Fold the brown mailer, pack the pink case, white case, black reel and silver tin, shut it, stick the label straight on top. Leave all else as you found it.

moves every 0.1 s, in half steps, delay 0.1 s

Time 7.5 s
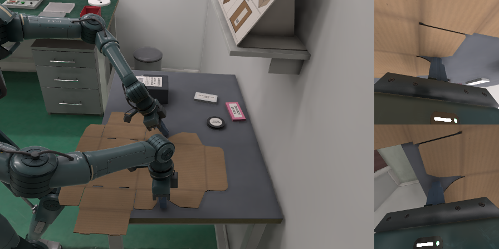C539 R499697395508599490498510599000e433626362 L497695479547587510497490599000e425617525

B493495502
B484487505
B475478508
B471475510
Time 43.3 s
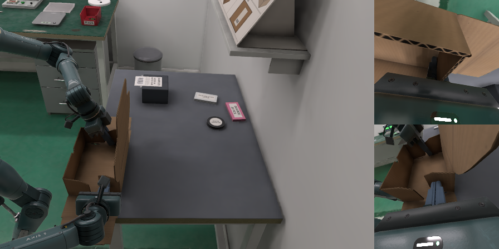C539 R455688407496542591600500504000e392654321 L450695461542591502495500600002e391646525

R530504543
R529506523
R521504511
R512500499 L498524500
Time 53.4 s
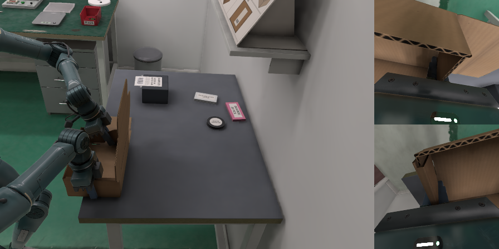C539 R447696402514599500496501600009e412637333 L450695461542591502495500600002e391646525

hold
R502502496502500502504
R504500500502500498500
R516498503503500482500
R530494505502500464500
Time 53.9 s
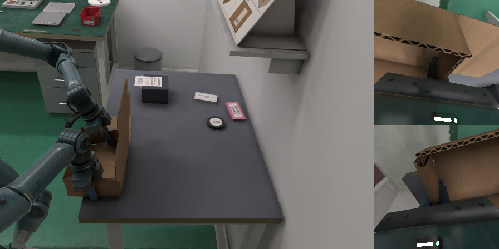C539 R448696401515599500496501600013e412637332 L450695461542591502495500600002e391646525

R536492502502500456500
R534494502504500456500
R522508503503500472500
R510522502
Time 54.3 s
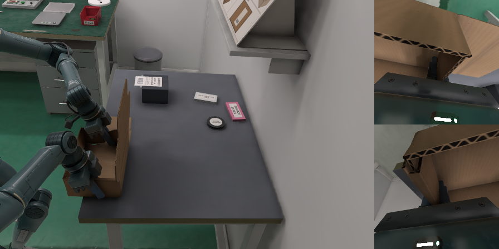C539 R454694402543590502496500600013e410637330 L450695461542591502495500600002e391646525

R504526500
R504524498
R504524498498500500500
hold
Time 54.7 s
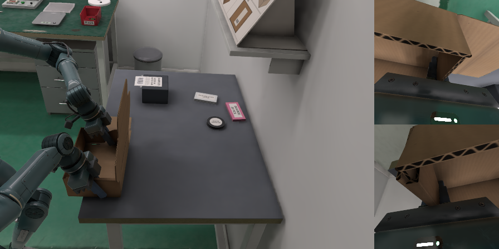C539 R455694402547588502496499600013e410638330 L450695461542591502495500600002e391646525

R506524498498500498497 L498526502500500502511
L498516502
R506524500500500498497 L498508502500500502521
L496502508
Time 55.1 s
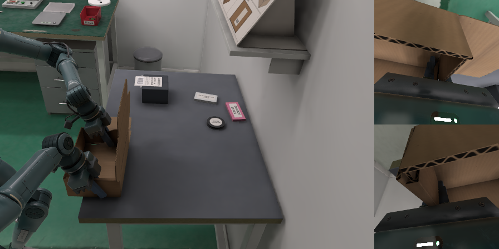C539 R455695402546589502496500600010e410638330 L450695460542591501495501600011e391646525

L494494510
L488470503
L482444497
L478430499e504482508
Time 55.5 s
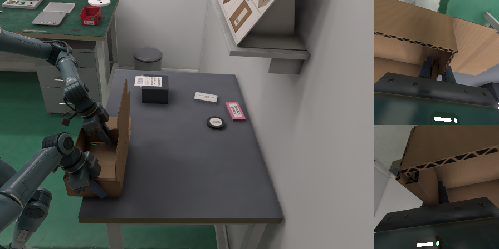C539 R455695402546589502496500600009e410638330 L447691461541591502495500600023e391645526

L474430501498498502540
L470436507485484513540
L469444518469468526538
L464464534458458534500
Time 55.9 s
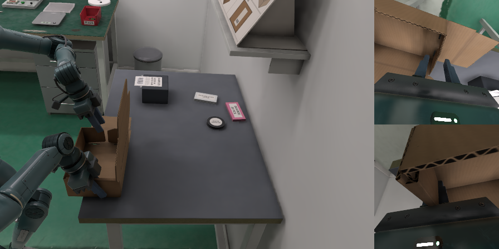C539 R455695402546589502496500600009e410638330 L442678461539592499491505599037e391641529

L458484548452452538500
L455498556450450538500
L455508556448450539500
L450516552448452539500
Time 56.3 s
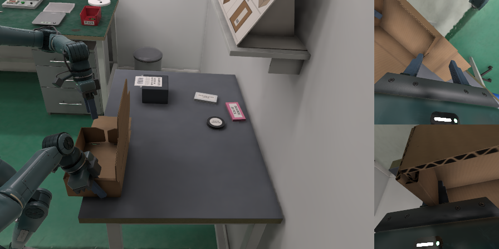C539 R455695402546589502496500600009e410638330 L432672472516595473450532581066e378639540

L452520546452454536500
L471514527471470523500
L492506510
L502502500498500502500
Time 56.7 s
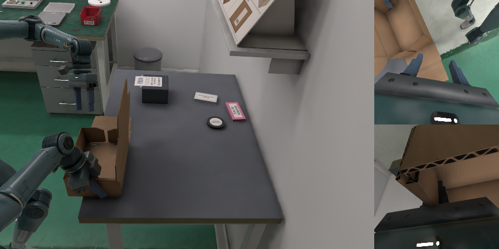C539 R455695402546589501496501600009e410638330 L423675480509586450425538553066e359633551

hold
hold
L479518513481480517500
R504526500 L453532526460460534500
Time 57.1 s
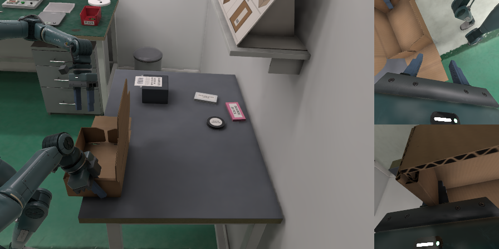C539 R455695402546589502496500600009e410638330 L423675480508586450425538554066e358633551

L442540533448450541500
L447542527448450539500
L461554522450448538500
L475564517450450538500
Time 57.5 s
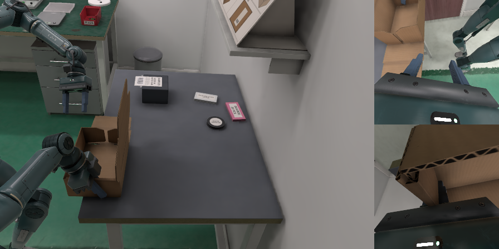C539 R455695402546589502496500600009e410638330 L411684486510564424404525509066e344621556

L488572511456456534500
L500574504463464528500
L506576500479480515500
L514570499
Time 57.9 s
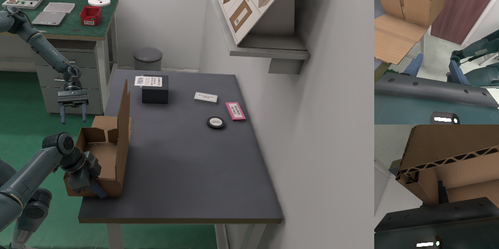C539 R455695402546589502496500600009e410638330 L409699488523543413403501475066e340627555

L544544502
L570512503
L558466503
L524432501502502500500
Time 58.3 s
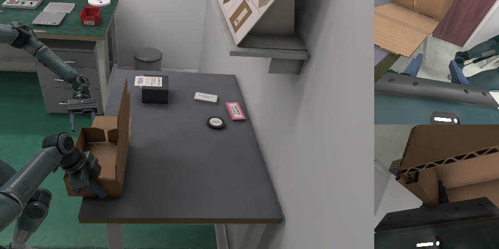C539 R455695402546589502496500600009e410638330 L418706489523542412403500475066e344641550

L506414498508508492500
L508414490513520479500
L515416475522534465500
L520420461528544455500
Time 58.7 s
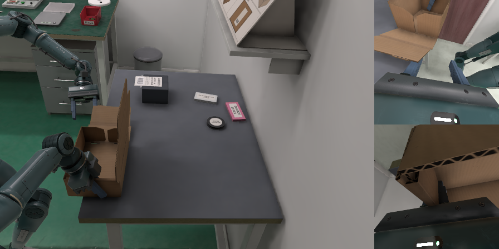C539 R455695402546589502496500600009e410638330 L420690488520545413402508482066e345631553

L525432445530548451500
L531448432530548451500
L537468428530548451500
L541484430532548450500e577538468
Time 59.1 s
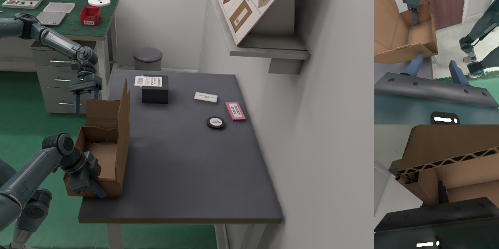C539 R455695402546589502496499600009e410638329 L425674475509560421414544524066e352632552

L541500442532546450500
L542508454530546451500
L540516462530548451500
L540520466532548448500
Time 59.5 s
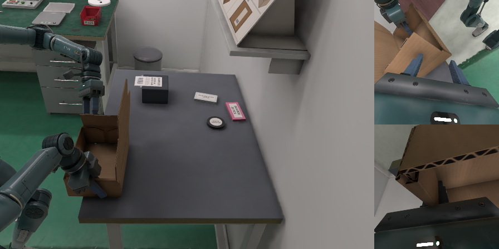C539 R455695402546589502496500600009e410637329 L433674464508574434449560561066e367639545

L541526472532546450500
L539528476534544454500
L531530472549532476500
L521530471564514497495
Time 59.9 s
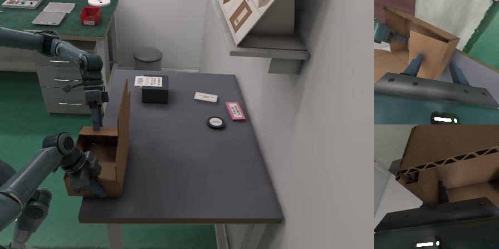C539 R455695402546589502496500600009e410637330 L440677459515584447490554583066e378642539

L517530481566500505500
L514532497560498503495
L512536505544498500500
L512542507526498499495
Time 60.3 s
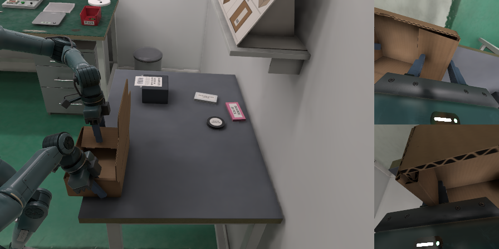C539 R455695402546589501496501600009e410637330 L443683455513599492496508600056e396640524

L511546512512498499500
L511550512502498500495
L509548514
L507542512500500502495
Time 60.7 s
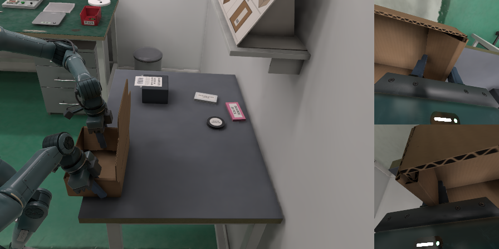C539 R455695402546589501497501600009e410637330 L445691457514599501495500600046e398641520

L505526512
L503512514500500500495
L501506516
L501504516500500500495
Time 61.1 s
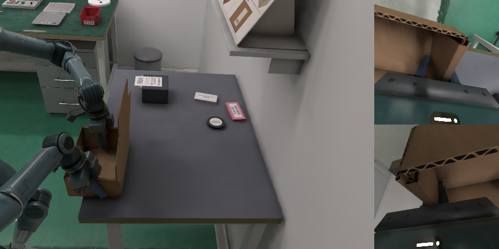C539 R455695402546589501496501600009e410637330 L445695459514599500496500600037e397643521

L501504518
L503504518502498502495
hold
L502502510502498500495
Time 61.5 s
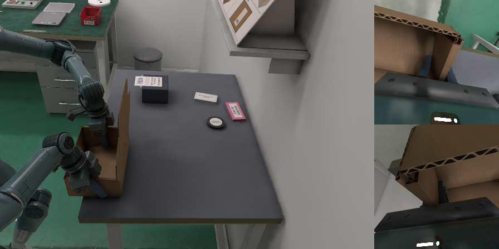C539 R455695402546589501496501600009e410637330 L445695460514599499496501600028e395642523

hold
L504502508502500502495
L504504508504500502500
L504502508504500500495
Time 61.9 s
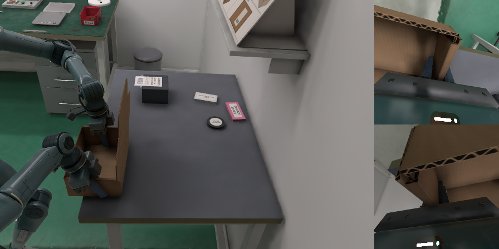C539 R455695402546589502496500600009e410637330 L445695461514599499496501600019e395642523

hold
L502502508502498500496
L503502512
L503502512502500502497
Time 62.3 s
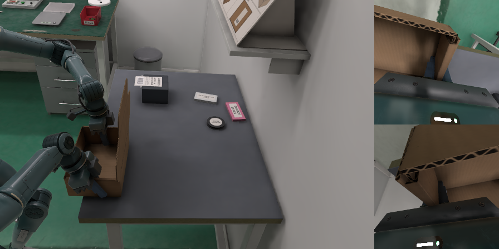C539 R455695402546589502496500600009e410637330 L445695461514599500495501600011e395642523

hold
hold
hold
L502502506500498502504
L506500504500498498500
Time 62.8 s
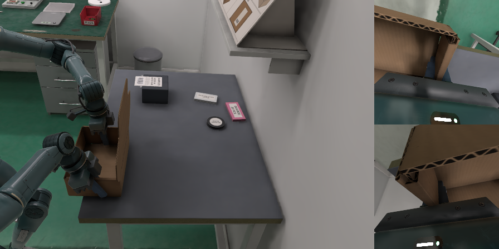C539 R455695403546589501496500600009e410637330 L445695461514599501496500600009e395642523

L518498501499500482500
L532492500500500464500
L536492502502500454500
L536492502502500456500
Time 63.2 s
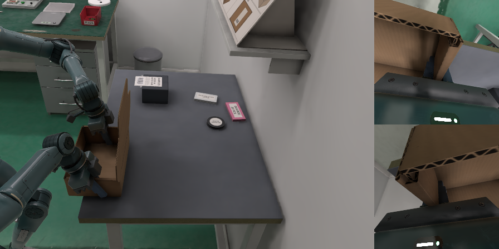C539 R455695402546589502496500600009e410637330 L449694462531595501495500600013e394642525

L524508501501500472500
L512522499
L504524500
hold
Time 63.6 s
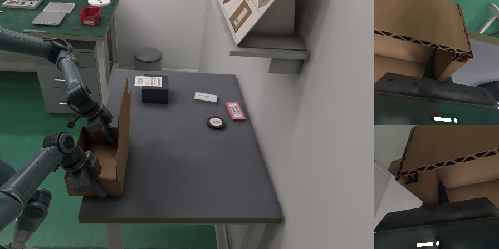C539 R455695402546589501496501600009e410637330 L453694462547588502496500600013e391643527

hold
hold
R504514500 L504512502502498500496
R506506504 L506504504
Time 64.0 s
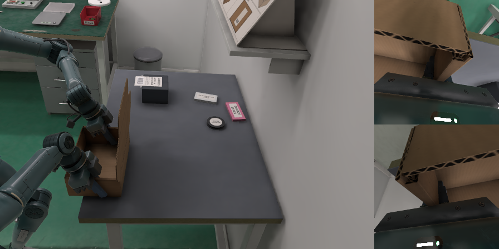C539 R455695402546589501496501600009e410637330 L452694462546589502496500600012e391643527

R512504509 L512504509500498496497
R521502521 L523502521
R544504546 L546504546
R568504571 L567504569
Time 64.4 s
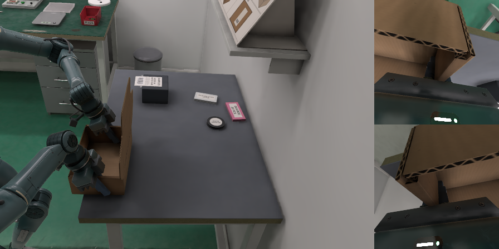C539 R457694404547588501496501600009e411638332 L454694463546589502496500600009e391643527

R578504584e531506593 L584504584
R578504586e527504599 L582506584500498498500
R578504584502498500500 L582506582
R576504582 L578506578
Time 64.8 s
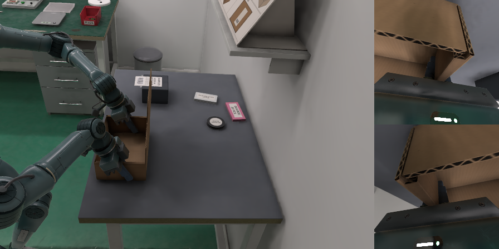C539 R474695422546589501496501600009e418638351 L471694481546589502496500600009e391639531

R561504569 L565504565
R542502550502498498513 L546504548502498496513
R521502527 L527504525
R504494510 L508496510
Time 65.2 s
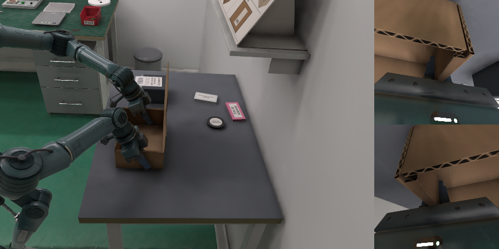C539 R485694434547588502495501600016e420635370 L482693494546589502495500600015e393636530

R482454501 L484460499
R462408496500500500500 L464420496
R445388481 L450398498
R440402461500502502500e505472434 L440408505498494502500
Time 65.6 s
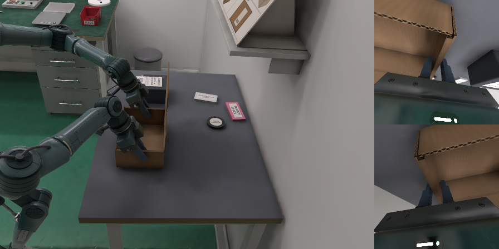C539 R480682434547588502495500600022e422632367 L478682494547588503495500600022e391633534

R438436429506512508500 L425440518490472506500
R435464403515524517524 L403470529483446513540
R433478389528542531500 L392488537477422517540
R432480387538556540500 L392494537473410519540
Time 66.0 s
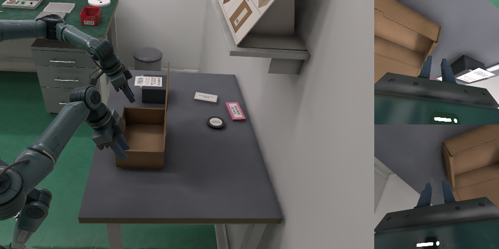C539 R467669418541591504507492599031e421628349 L461671498541591507468507595028e383627542

R432480387542564544500 L392496537471404519540
R433480389542566546500 L390498537471404519540
R431480389544566548500 L388496539469404522540
R433480389544566548500 L390496539469404522534
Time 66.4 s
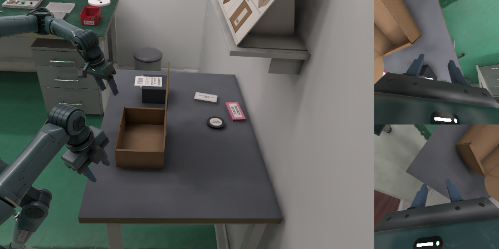C539 R453665395517596521555473579046e409632324 L438670506523597509415516551064e371625549

R433478389544566546500 L390496539471402521500
R430478387544566546500 L392496537471404521500
R431480389544564546500 L407496531475418517500
R435480393542562546500 L429496523481438513500
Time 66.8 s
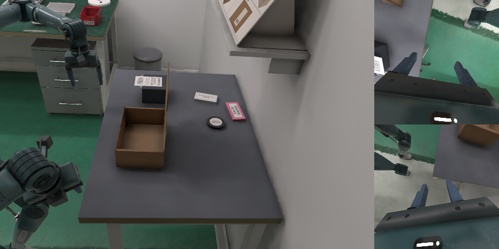C539 R439661371503588547591479534046e385629301 L416668514507600498402506482094e352616556

R446482409536554538500 L461500512488466509500
R460484428529542529500 L486500505496488504500
R480492461517524515500
R493498486
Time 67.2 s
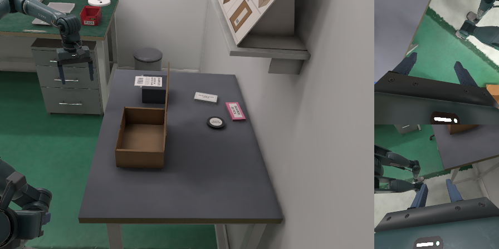C539 R428657354503575566600499497046e359612288 L409668516503600492408500461094e341608557

R498502500500500502500
hold
R500500500
hold
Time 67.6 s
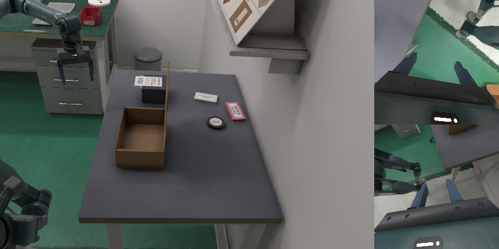C539 R428657353503574567600500495046e357609288 L409668517503600492408500461094e341608557

hold
hold
R498498498 L498500500
hold
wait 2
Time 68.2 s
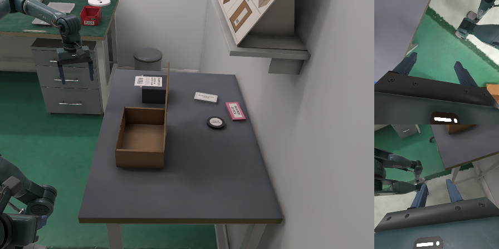C539 R428657353503574567600500495046e357609288 L408668516503600492408500461094e341608557

hold
B503503498
B508507495
B515513492
B522518489
L500500500 B528523485
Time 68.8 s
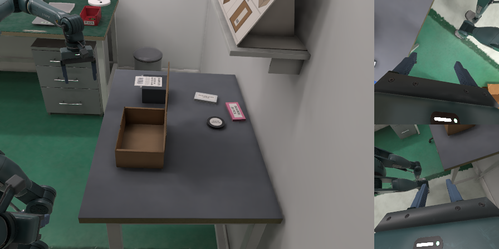C539 R430657354504574567600500494046e358609291 L412668518503600492407500462094e346608560

B532526482
B536530480
B539533479
B542535477
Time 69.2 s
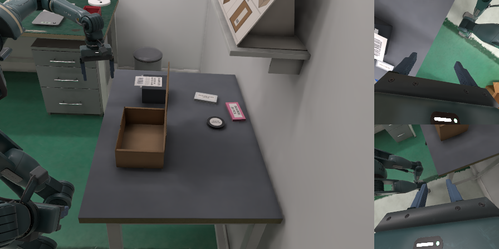C539 R439657361507574566599500489046e364609301 L430668525503600492406500467094e365608570

B544535476
B545536475
B545536476
B543536477
